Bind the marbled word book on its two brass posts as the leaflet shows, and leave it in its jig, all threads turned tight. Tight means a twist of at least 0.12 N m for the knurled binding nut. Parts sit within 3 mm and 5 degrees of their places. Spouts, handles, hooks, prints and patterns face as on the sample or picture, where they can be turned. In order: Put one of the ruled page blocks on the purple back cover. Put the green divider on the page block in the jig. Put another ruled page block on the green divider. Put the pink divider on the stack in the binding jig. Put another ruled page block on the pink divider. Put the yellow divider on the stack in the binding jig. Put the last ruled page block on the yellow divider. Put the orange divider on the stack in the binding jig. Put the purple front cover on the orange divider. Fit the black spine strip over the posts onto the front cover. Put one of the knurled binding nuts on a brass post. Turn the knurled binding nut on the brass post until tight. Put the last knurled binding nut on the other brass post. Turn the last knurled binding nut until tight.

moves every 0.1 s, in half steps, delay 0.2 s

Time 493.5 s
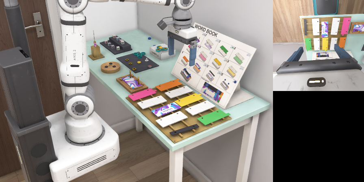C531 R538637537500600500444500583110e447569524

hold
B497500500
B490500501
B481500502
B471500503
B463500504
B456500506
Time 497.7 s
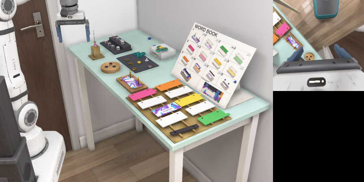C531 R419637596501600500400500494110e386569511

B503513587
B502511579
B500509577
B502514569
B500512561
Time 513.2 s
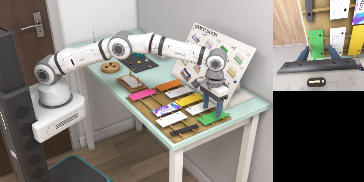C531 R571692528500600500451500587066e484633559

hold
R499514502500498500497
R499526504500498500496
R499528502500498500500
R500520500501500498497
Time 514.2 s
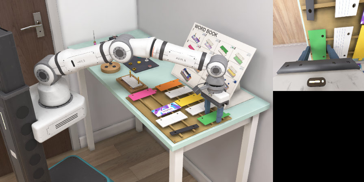C531 R571698528500600500450500586059e484633559

hold
R500500500500500500497
hold
hold
hold
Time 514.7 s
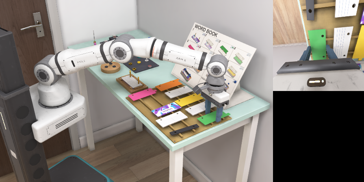C531 R571698528500600500450500586052e484633559

hold
R499480502
R496456505
R483430517500506500500
R466420531500512500500
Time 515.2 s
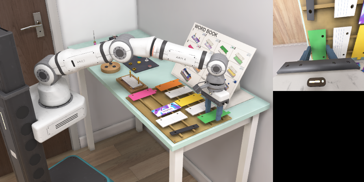C531 R571693529500600500450500586052e483631560

R444438553500522500500
R425468569500534500500
R414488580500546500500
R408496584502554501500
R407500586501558503500
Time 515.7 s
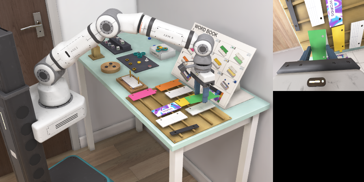C531 R555681544501600500474501596052e468603569

R407500586501560503500
R407500586501562503500
R407500586502562501500
R407502586502560501500
R407500586501560503500
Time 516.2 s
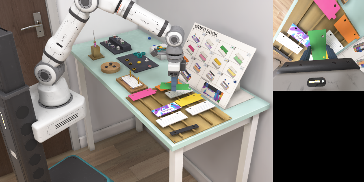C531 R530681567501600500529500596052e447583581

R407500586501562503500
R409500586502562501500
R409500586502554501500
R410500584501546503500
R413504581501534503500
